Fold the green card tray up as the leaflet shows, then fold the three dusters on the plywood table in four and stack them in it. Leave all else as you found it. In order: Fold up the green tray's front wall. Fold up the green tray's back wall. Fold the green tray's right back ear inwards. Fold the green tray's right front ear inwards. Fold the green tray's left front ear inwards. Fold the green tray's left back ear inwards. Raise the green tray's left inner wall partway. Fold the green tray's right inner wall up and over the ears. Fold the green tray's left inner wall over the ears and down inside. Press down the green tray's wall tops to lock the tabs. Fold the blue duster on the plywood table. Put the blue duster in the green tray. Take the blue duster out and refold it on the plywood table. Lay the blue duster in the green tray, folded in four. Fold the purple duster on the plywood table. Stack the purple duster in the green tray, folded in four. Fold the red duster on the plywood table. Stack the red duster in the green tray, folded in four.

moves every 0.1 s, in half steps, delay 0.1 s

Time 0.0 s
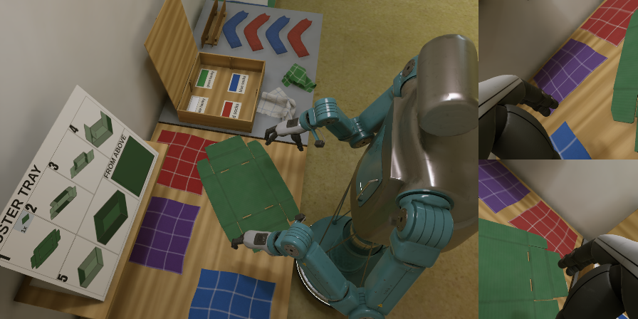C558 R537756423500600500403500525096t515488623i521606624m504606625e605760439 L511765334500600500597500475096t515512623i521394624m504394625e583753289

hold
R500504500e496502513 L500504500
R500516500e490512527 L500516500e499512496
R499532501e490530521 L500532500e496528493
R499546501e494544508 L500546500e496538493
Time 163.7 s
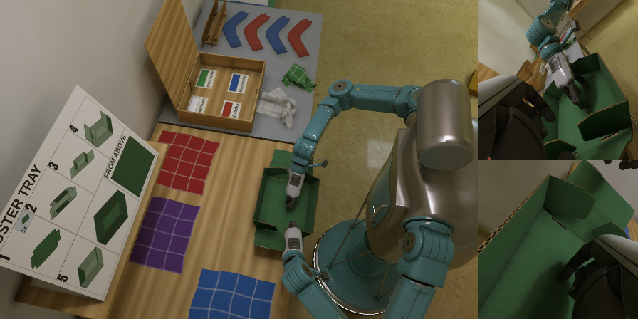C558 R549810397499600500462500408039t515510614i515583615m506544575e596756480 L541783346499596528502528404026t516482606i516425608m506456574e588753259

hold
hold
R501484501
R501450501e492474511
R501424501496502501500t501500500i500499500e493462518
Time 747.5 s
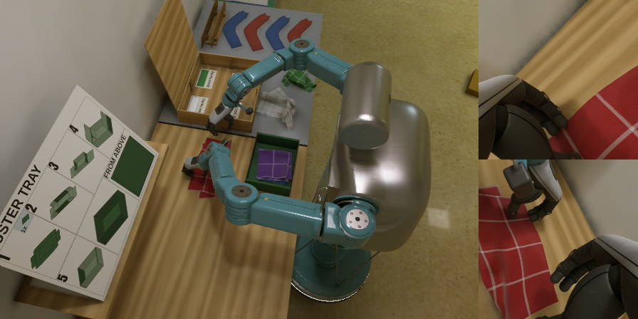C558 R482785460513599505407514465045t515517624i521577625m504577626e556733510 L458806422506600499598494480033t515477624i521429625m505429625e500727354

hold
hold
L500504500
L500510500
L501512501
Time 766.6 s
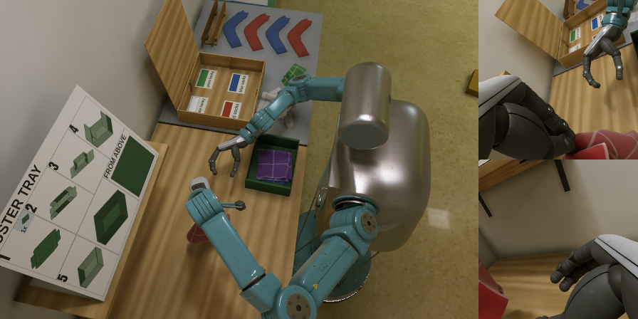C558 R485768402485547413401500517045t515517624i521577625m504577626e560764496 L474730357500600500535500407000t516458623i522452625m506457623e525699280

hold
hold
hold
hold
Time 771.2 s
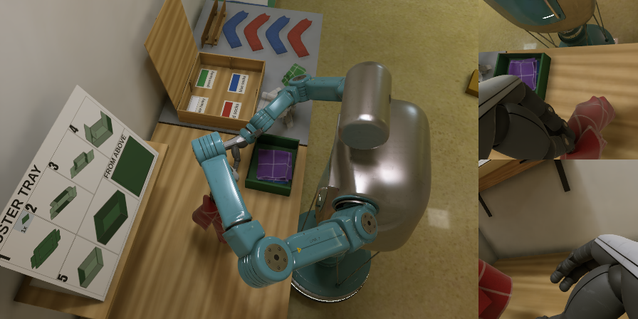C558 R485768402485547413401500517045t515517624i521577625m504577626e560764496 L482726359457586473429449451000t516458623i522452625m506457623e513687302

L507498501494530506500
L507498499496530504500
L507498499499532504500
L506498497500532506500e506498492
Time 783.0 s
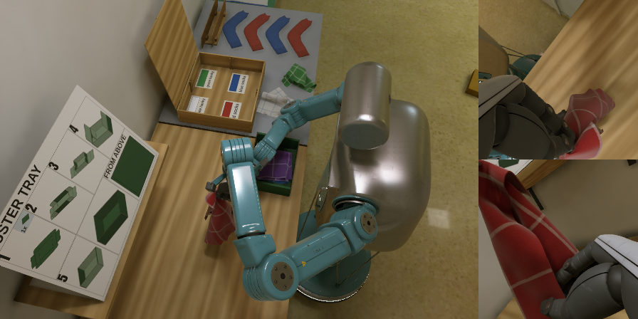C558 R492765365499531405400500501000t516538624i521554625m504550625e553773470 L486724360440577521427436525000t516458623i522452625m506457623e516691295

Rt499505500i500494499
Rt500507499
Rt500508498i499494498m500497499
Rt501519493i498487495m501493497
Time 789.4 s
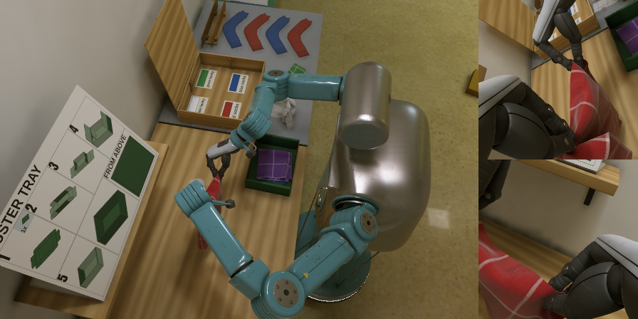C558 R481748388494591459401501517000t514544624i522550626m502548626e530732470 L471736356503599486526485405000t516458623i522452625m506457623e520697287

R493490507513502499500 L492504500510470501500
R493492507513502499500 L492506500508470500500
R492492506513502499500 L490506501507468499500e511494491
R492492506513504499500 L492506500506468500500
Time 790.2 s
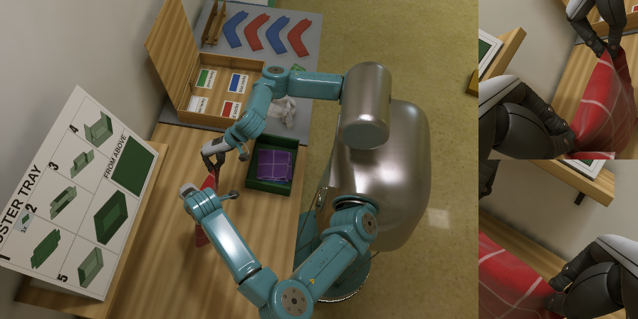C558 R478745392496597476402501520000t514544623i522550626m502548626e528723464 L468738356507600499566495425000t516458623i522452625m506457623e524698282

R492492506513504499500e499474487 L492506500507468499500
R492492506513502499500e499468487 L493508501507470499500
R490494507511502497500e499468487 L493506501506470500500
R489494506511504497500e500470486 L492506503506468500500
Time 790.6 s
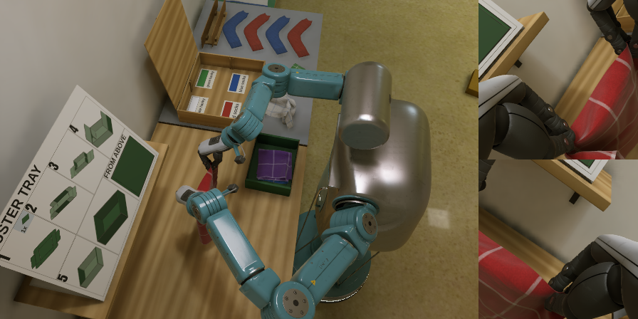C558 R476744393497599484403500523000t514544624i522550626m502548626e528718461 L466740357507600505580497440000t516458623i522452625m506457623e525698281

R490494504513504499500e501470484 L492506503507468501500
R492494506513502499500e501474484 L493506501507472501500
Re501484493 L494504500503482500500
R499498501
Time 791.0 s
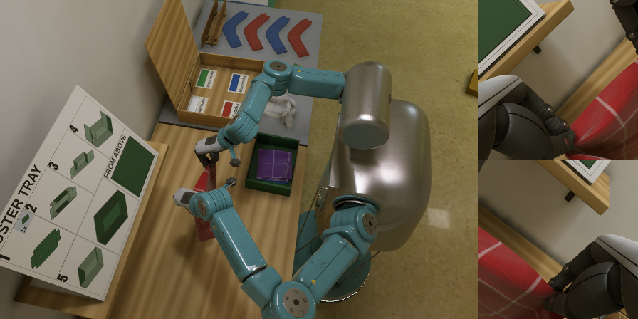C558 R474743395499600493403500525000t514544623i522550626m502548626e528711458 L464741358505599511592500461000t516458623i522452625m506457623e525697281

L500500500500498500500
hold
hold
hold
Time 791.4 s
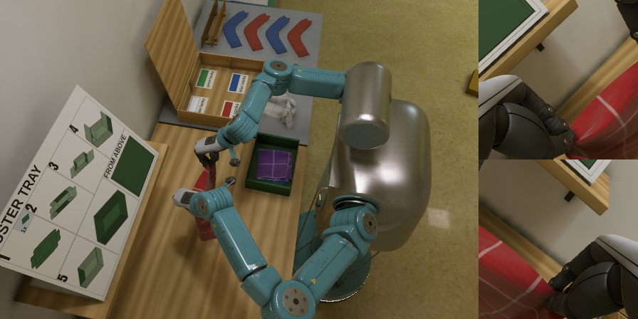C558 R474743395499600493403500525000t514544623i522550626m502548626e528711458 L464741358505599511593500462000t516458623i522452625m506457623e525697281

hold
hold
hold
hold
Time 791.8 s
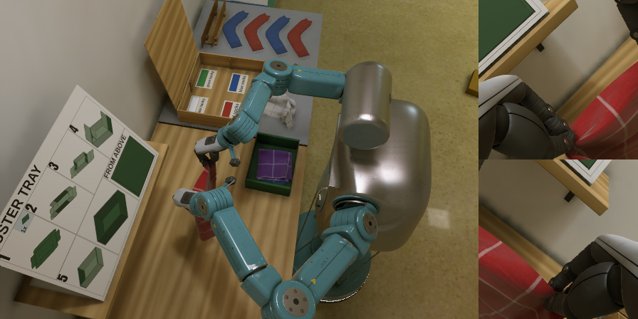C558 R474743395498600493403500525000t514544623i522550626m502548626e528711458 L464741358505599511593500462000t516458623i522452625m506457623e525697281

hold
hold
hold
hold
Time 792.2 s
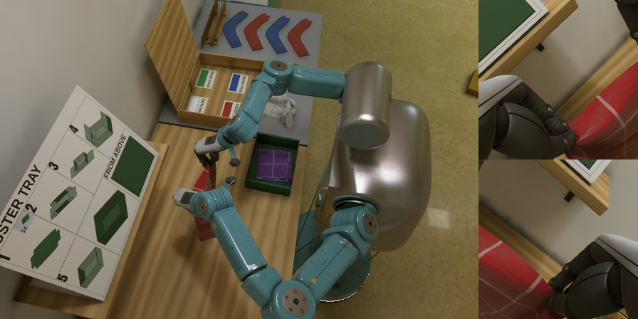C558 R474743395498600493403500525000t514544623i522550626m502548626e528711458 L464741358505599511593500462000t516458623i522452625m506457623e525697281

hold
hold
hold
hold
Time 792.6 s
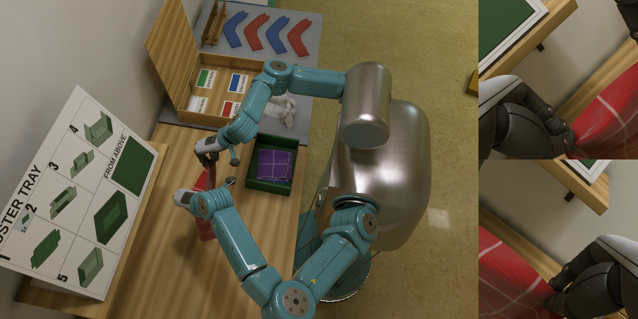C558 R474743395498600493403500525000t514544623i522550626m502548626e528711458 L464741358505599511593500462000t516458623i522452625m506457623e525697281

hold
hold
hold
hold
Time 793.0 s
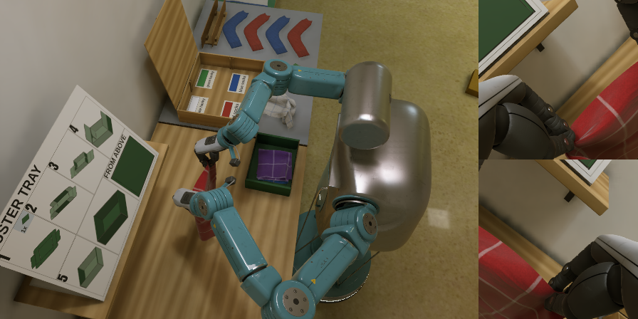C558 R474743395498600493403500525000t514544623i522550626m502548626e528711458 L464741358505599511593500462000t516458623i522452625m506457623e525697281

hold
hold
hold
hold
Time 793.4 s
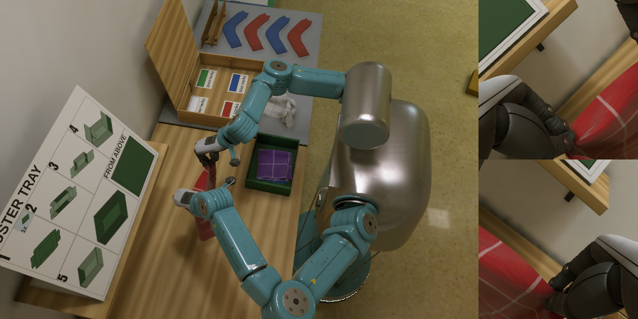C558 R474743395498600493403500525000t514544623i522550626m502548626e528711458 L464741358505599511593500462000t516458623i522452625m506457623e525697281

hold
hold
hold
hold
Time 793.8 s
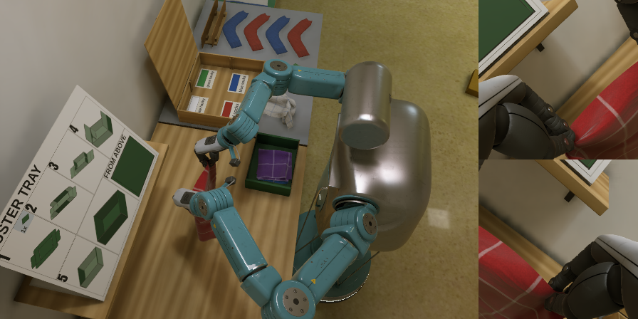C558 R474743395498600493403500525000t514544623i522550626m502548626e528711458 L464741358505599511593500462000t516458623i522452625m506457623e525697281

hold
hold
B493502500
B479507500
B465512500
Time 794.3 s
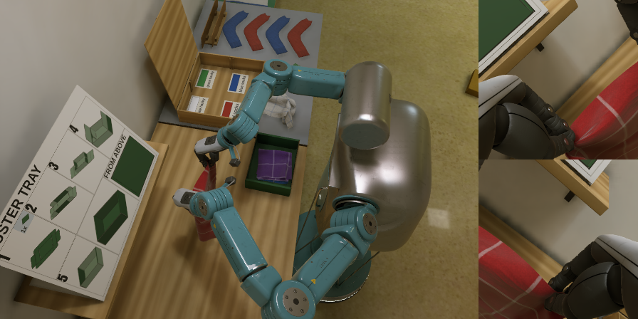C558 R475743395499600493403501525000t514544623i522550626m502548626e529711458 L465741357505599511593500462000t516458623i522452625m506457623e526697281

B459514500
B463512500
B475508500
L496504504
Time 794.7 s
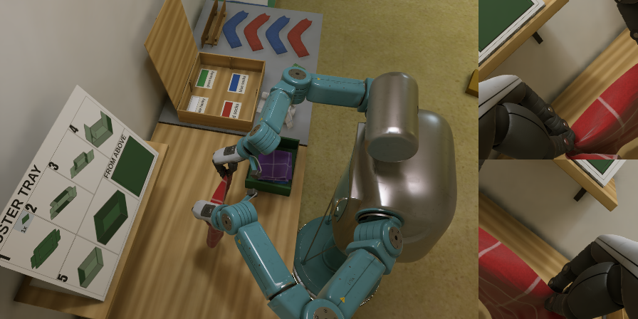C558 R490742385498600493403500525000t514544623i522550626m502548626e543711448 L480741347504599511593500462000t516458623i522452625m506457623e540697272

hold
hold
hold
hold
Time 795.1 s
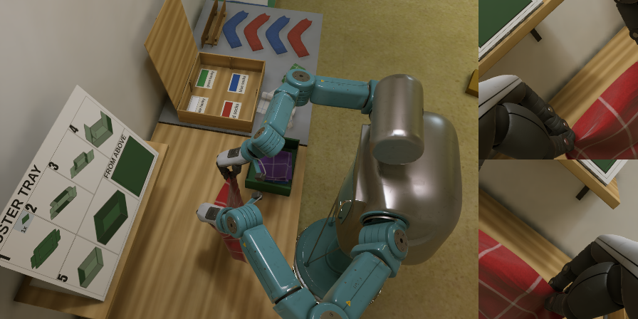C558 R491743384499600493403500525000t514544623i522550626m502548626e545711447 L481741347505599511593500462000t516458623i522452625m506457623e542697271

hold
hold
hold
hold
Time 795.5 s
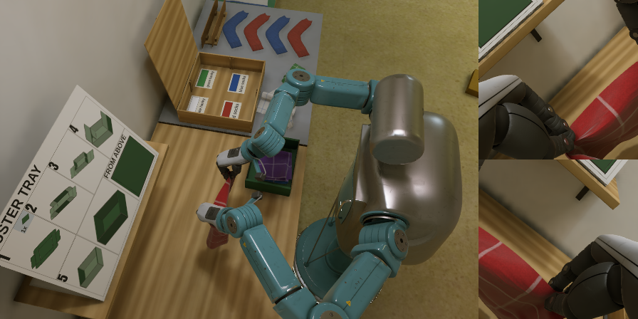C558 R491743384499600493403500525000t514544623i522550626m502548626e545711447 L481741347505599511593500462000t516458623i522452625m506457623e542697271

hold
hold
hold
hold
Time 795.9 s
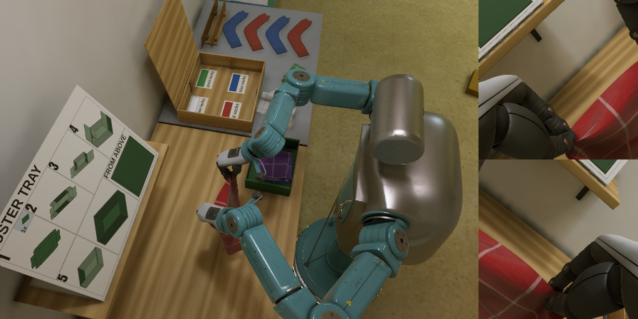C558 R491743384498600493403500525000t514544623i522550626m502548626e545711447 L481741347505599511593500462000t516458623i522452625m506457623e542697271

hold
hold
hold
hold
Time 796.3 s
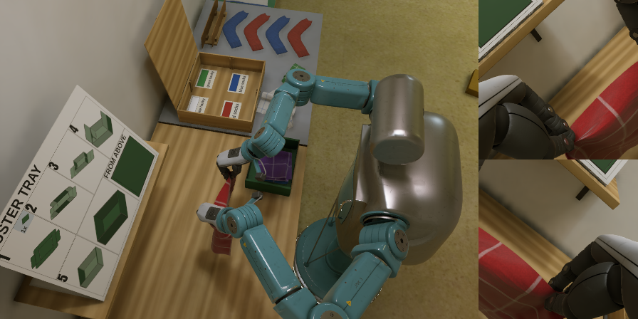C558 R491743384498600493403500525000t514544623i522550626m502548626e545711447 L481741347505599511593500462000t516458623i522452625m506457623e542697271

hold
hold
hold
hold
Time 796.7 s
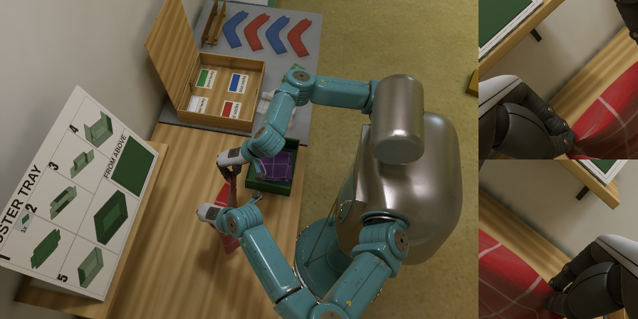C558 R491743384498600493403500525000t514544623i522550626m502548626e545711447 L481741347505599511593500462000t516458623i522452625m506457623e542697271

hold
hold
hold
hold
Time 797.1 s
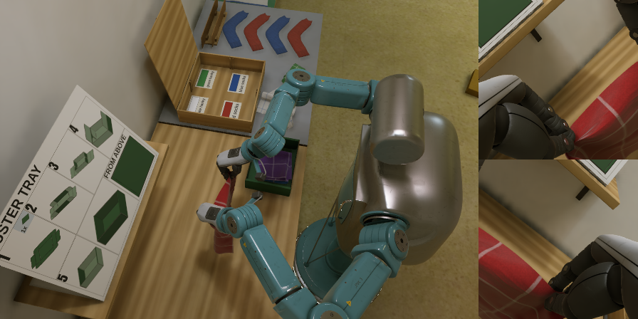C558 R491743384498600493403500525000t514544623i522550626m502548626e545711447 L481741347505599511593500462000t516458623i522452625m506457623e542697271

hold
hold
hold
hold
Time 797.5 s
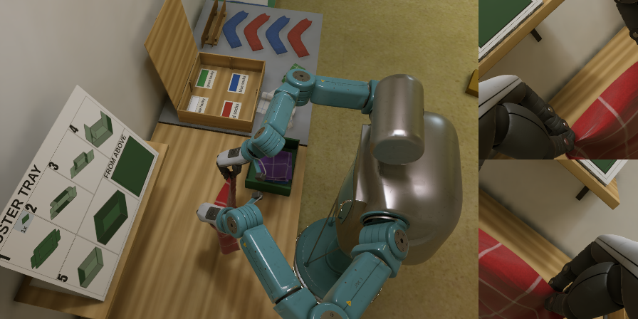C558 R491743384498600493403500525000t514544623i522550626m502548626e545711447 L481741347505599511593500462000t516458623i522452625m506457623e542697271

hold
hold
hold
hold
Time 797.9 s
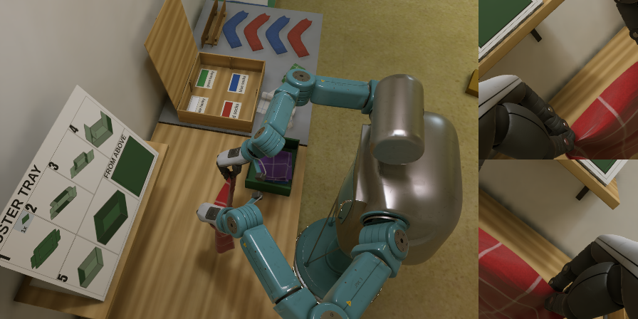C558 R491743384498600493403500525000t514544623i522550626m502548626e545711447 L481741347505599511593500462000t516458623i522452625m506457623e542697271

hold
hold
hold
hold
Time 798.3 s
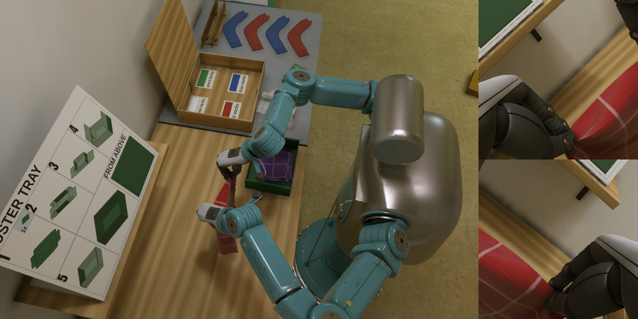C558 R491743384498600493403500525000t514544623i522550626m502548626e545711447 L481741347505599511593500462000t516458623i522452625m506457623e542697271

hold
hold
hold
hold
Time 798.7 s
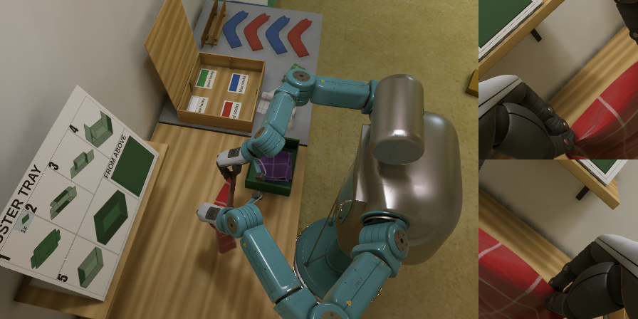C558 R491743384498600493403500525000t514544623i522550626m502548626e545711447 L481741347505599511593500462000t516458623i522452625m506457623e542697271

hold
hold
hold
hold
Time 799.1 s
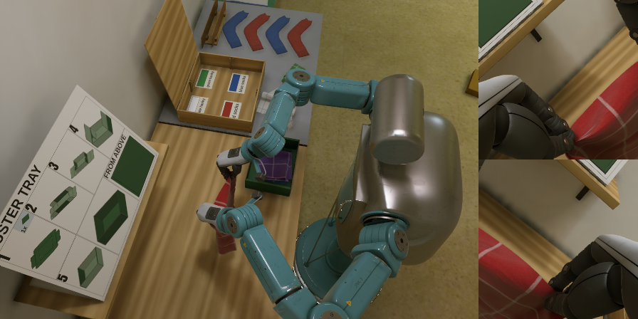C558 R491743384498600493403500525000t514544623i522550626m502548626e545711447 L481741347505599511593500462000t516458623i522452625m506457623e542697271

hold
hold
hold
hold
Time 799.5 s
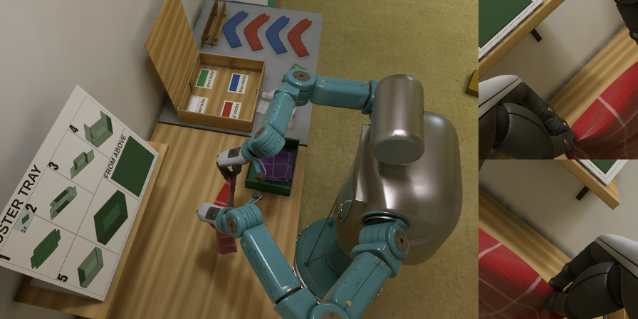C558 R491743384498600493403500525000t514544623i522550626m502548626e545711447 L481741347505599511593500462000t516458623i522452625m506457623e542697271

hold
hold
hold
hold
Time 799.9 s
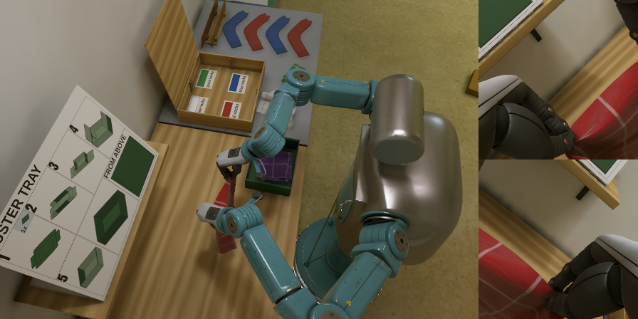C558 R491743384498600493403500525000t514544623i522550626m502548626e545711447 L481741347505599511593500462000t516458623i522452625m506457623e542697271

R497492500501500499500 L494506503508500497500
R496486499503500500500e501478490 L489510503518500493500
R494484497503500500500e503468489 L487514504521500490500
R493484499504500499500e504472490 L489514506521500490500
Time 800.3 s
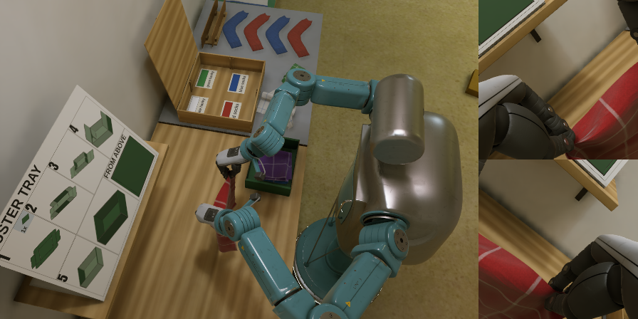C558 R491741384499600494403500525000t514544623i522550626m502548626e545709446 L480742348507598517593500462000t516458623i522452625m506457623e542699270

R494482500504500499500e503476486 L490514507521500493500
R493482499e504476490 L490512507521500493500
R494482497503500500500e506476492 L492512509523500491500
R493482499504500499500e506474486 L493512510523500491500
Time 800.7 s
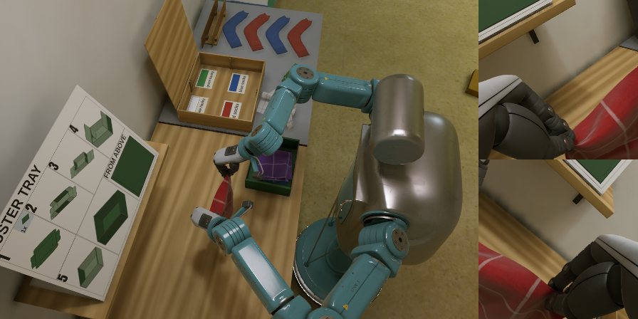C558 R489738384499600497403500525000t514544623i522550626m502548626e546703444 L478745349513594532593500462000t516458623i522452625m506457623e542702269

R493484499504500499500e506478486 L494514511523500491500
R493484499504500499500e506480486 L496512510520500491500
R494482497e506478486 L496512513520500491500
R494484497503500500500e507478487 L497512514523500491500
